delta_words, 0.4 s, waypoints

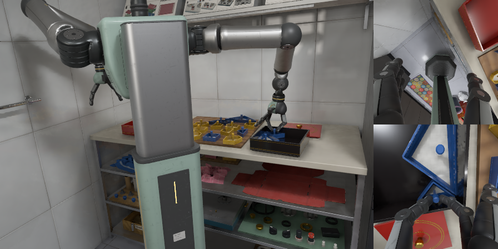R 425 434 1357, -8 100 6, -80 -10 59, 10, tips 0 -14 145, 23 95 136, 0 14 147, -23 95 136. L -437 233 1405, 0 100 0, 92 0 39, 126, tips 0 76 145, 23 -74 147, 0 -74 147, -23 -74 147. Base. Camera 495, -2 27 96, 100 7 0

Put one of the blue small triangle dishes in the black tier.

R left 1 down 2 open 1t500499500i500500500m500501500r500500500 L right 0 tipaway 0
